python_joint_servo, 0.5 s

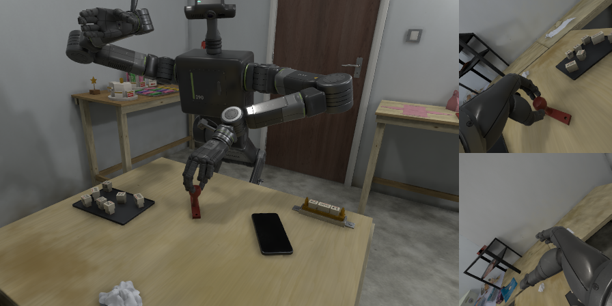R joints 121 47 -71 131 -140 86 -21, 512 -100 486, 72 68 -13, 69 -72 3, 96, tips 15 -12 123, 21 106 124, 4 106 125, -13 107 122, -28 104 102. L joints 102 54 -111 123 20 -54 86, 537 160 67, 30 -7 -95, -93 22 -31, 29, tips 15 -23 125, 24 -67 126, 6 -67 126, -10 -40 66, -22 -40 59. Torso joints 167. Camera 1159 486 439, -87 -32 -36, -36 93 3
right.servo_j([2.115, 0.819, -1.241, 2.280, -2.447, 1.495, -0.368])
right.gripper.move(0.096)
right.move_thumb(0.015, -0.012, 0.123)
right.move_index(0.021, 0.106, 0.124)
right.move_middle(0.004, 0.106, 0.125)
right.move_ring(-0.013, 0.107, 0.122)
right.move_little(-0.028, 0.104, 0.102)
left.servo_j([1.777, 0.943, -1.936, 2.155, 0.356, -0.942, 1.502])
left.gripper.move(0.029)
left.move_thumb(0.015, -0.023, 0.125)
left.move_index(0.024, -0.067, 0.126)
left.move_middle(0.006, -0.067, 0.126)
left.move_ring(-0.010, -0.040, 0.066)
left.move_little(-0.022, -0.040, 0.059)
torso.move(0.167)

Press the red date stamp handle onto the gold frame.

left.servo_j([1.776, 0.943, -1.936, 2.152, 0.355, -0.939, 1.502])
left.gripper.move(0.011)
left.move_thumb(0.016, -0.041, 0.120)
left.move_index(0.023, -0.058, 0.123)
left.move_middle(0.006, -0.059, 0.123)
left.move_ring(-0.010, -0.040, 0.061)
left.move_little(-0.021, -0.040, 0.054)
